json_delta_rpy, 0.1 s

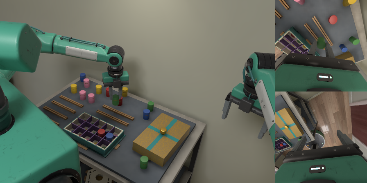R 646 -302 315, 0 0 -100, 0 -100 0, 110. L 619 257 131, 1 0 -100, 85 -53 1, 30. Base. Camera -39 -472 858, 61 55 -58, 70 -72 5

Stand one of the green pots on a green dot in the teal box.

{"right": {"position": {"x": 0.1, "y": 0.3, "z": 0.0}}, "left": {"position": {"x": -20.2, "y": 1.8, "z": -0.1}, "rotation": {"roll": 0.0, "pitch": 0.1, "yaw": 0.0}, "grip": 0.18}}
